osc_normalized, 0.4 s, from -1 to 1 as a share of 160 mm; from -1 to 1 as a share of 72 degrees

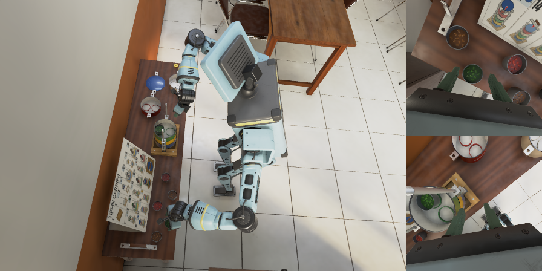R 431 -53 187, 21 -11 -97, -47 -88 0, 43. L 427 551 65, 25 7 -97, 27 -96 0, 67. Base. Camera 383 841 1586, -7 -47 -88, -99 -4 10

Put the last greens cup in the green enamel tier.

[-0.067, -0.563, -0.061, 0.025, 0.035, -0.194, 0.49, 0.001, 0.000, -0.003, 0.000, 0.000, 0.000, -0.21, 0.000, 0.000, 0.000]
